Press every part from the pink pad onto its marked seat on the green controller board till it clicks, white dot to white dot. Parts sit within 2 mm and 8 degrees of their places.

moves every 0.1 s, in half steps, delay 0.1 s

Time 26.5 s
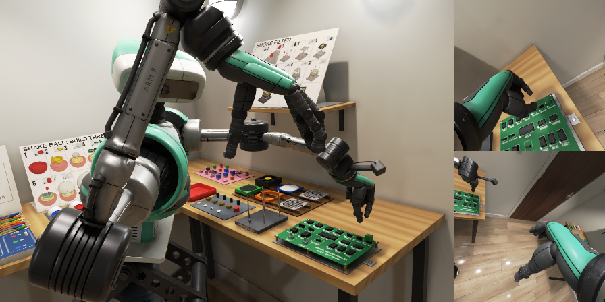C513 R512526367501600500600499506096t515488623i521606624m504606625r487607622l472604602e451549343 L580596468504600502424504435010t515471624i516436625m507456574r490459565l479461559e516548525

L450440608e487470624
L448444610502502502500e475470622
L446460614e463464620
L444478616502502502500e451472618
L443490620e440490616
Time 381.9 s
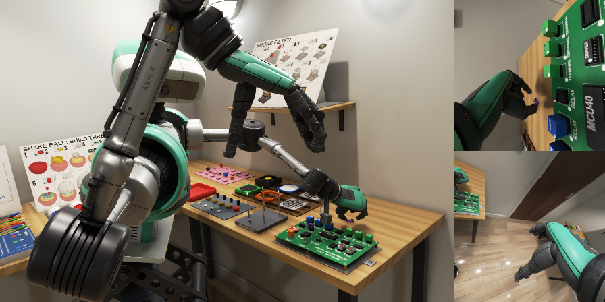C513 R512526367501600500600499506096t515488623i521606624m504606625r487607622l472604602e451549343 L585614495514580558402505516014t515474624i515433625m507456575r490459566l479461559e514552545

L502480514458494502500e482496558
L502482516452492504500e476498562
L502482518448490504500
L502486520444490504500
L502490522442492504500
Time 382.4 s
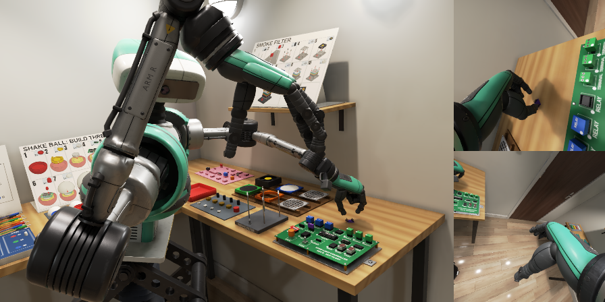C513 R511526367501600500600499506096t515488623i521606624m504606625r487607622l472604602e451549343 L585610497508598519400507506015t515474624i515433625m507456575r490459566l479461559e507554562

L502496522442490504500
L502502520442490504500e458520552
L502508518444492504500
L502510518448492502500
L502514518452492502500
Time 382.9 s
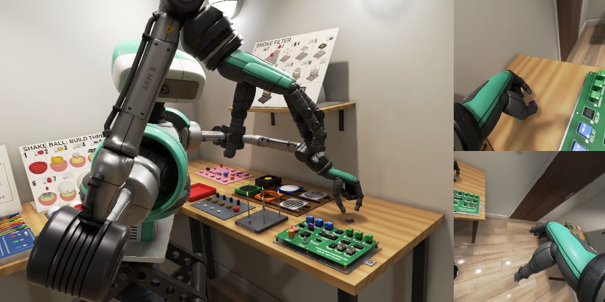C513 R511526367501600500600499506096t515488623i521606624m504606625r487607622l472604602e451549343 L586610501505594466400503494015t515474624i515433625m507456575r490459566l479461559e496560576

L502514516456492502500
L502514514462492502500
L500512510468494502500
L500508506474496502500
L500506506484498502500
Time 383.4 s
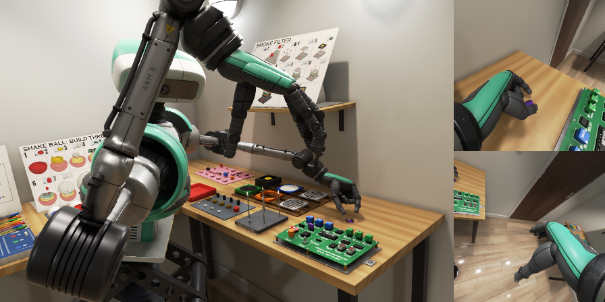C513 R511526367501600500600499506096t515488623i521606624m504606625r487607622l472604602e451549343 L586612503506578437401498488015t515474624i515433625m507456575r490459566l479461559e490565580

L500504504492500500500
L500502500496500500500
hold
hold
hold
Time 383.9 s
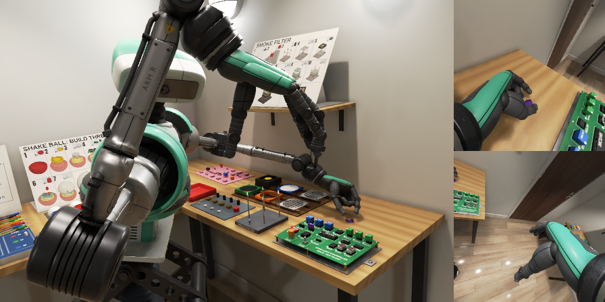C513 R511526367501600500600499506096t515488623i521606624m504606625r487607622l472604602e451549343 L586613503506572431401496487015t515474624i515433625m507456575r490459566l479461559e489567580

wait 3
L498508504500498500500
L498516508500496500500
L498518508500496500500
L500516504
L500514500e502500500
L500510498e502498500
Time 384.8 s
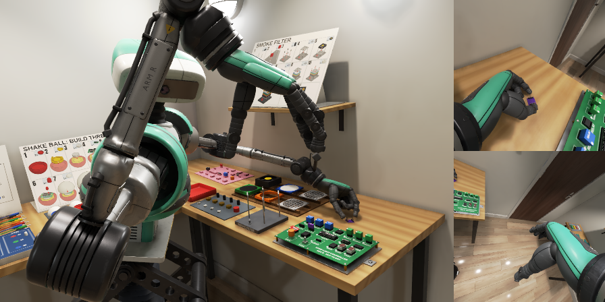C513 R511526367501600500600499506096t515488623i521606624m504606625r487607622l472604602e451549343 L586617505508572431401496485015t515474624i515433625m507456575r490459566l479461559e488568580

L500504500
L500502500
hold
hold
Lt500497500i500501500
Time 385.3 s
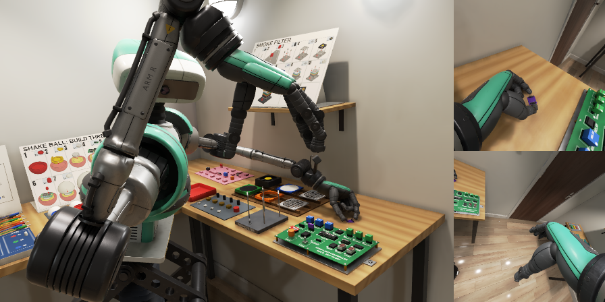C513 R511526367501600500600499506096t515488623i521606624m504606625r487607622l472604602e451549343 L586619505508572431401496485014t515474624i515433625m507456575r490459566l479461559e488568580

Lt500495500i500503500
Lt500495500i500503500
Lt500495500i500504500
Lt500496500i500504500
Lt500496500i500504500
Lt500498499i500501499
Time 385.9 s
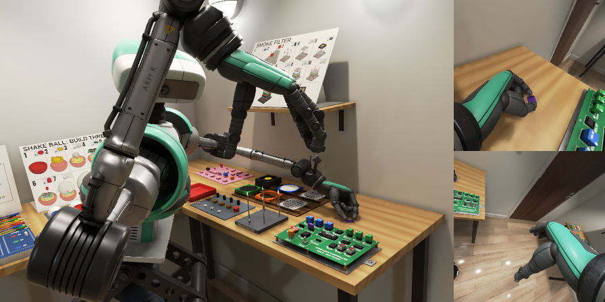C513 R511526367501600500600499506096t515488623i521606624m504606625r487607622l472604602e451549343 L586619504508572431401496485006t515468625i515437625m507456575r490459566l479461559e488568580

Lt500495498i500504498m500500497r500500498l500500498
Lr500500497
Li501505499m500500497r500500497l500500497
Lm500500497r500500497
L500496500m500500497r500500497l501499498
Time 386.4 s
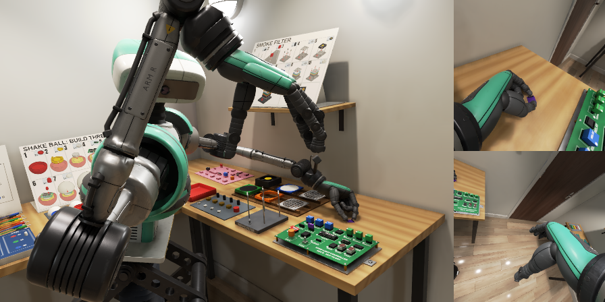C513 R511526367501600500600499506096t515488623i521606624m504606625r487607622l472604602e451549343 L586619504508572431401496485005t515467624i515437625m507456571r490460563l478461557e488568580

L500494500t500495499m500500497r500499498l501499498
L500490500m500500497r500499498l500499498
L498486500
L498482500
L500482500
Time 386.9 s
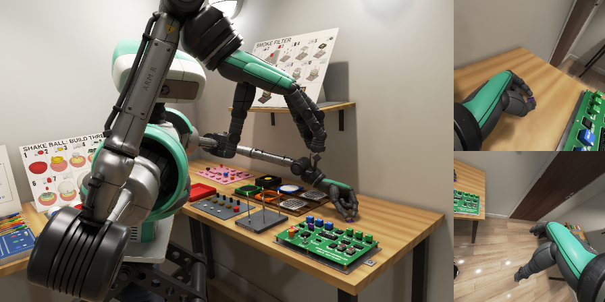C513 R511526367501600500600499506096t515488623i521606624m504606625r487607622l472604602e451549343 L586616504508572431401496485000t515463623i516441624m507456567r490459560l478459554e488567581

L500484500
L500488500t500503501i499497501m499500508r500501507l501502506
Lt500500501i499499501
Lt500499501i500500501
Lt500497501i500503501r500500501
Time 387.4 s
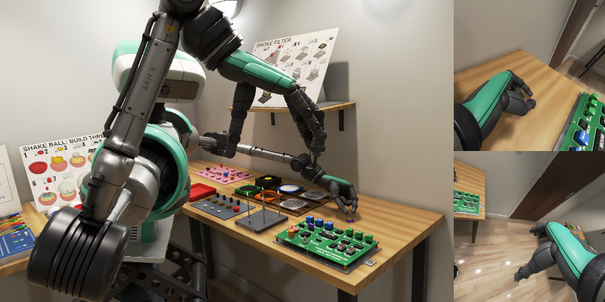C513 R511526367501600500600499506096t515488623i521606624m504606625r487607622l472604602e451549343 L586613504508572431401496485000t515463624i516440625m506456574r490460566l479461560e488566581

Lt500496500i500503500
Lt500495500i500505500
Lt500505500i500499500
Lt500512500i499492500
Lt500514500i499488500
